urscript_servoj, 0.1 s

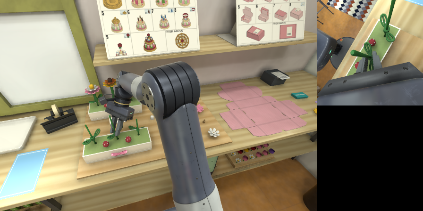R joints -15 38 72 27 88 54, 466 213 126, -38 37 -85, 70 71 0, 17. Torso joints 360. Base. Head -14 41. Camera 23 133 634, 73 -18 -66, -24 -97 0
servoj([-0.2571, 0.6667, 1.2577, 0.4756, 1.5300, 0.9382])
rq_move(215)
set_torso([0.360])
set_base([0.000, 0.000, 0.0000])
set_head([-0.2467, 0.7192])

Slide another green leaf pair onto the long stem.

servoj([-0.2564, 0.6681, 1.2551, 0.4753, 1.5321, 0.9386])
rq_move(188)
set_base([0.000, 0.000, 0.0001])
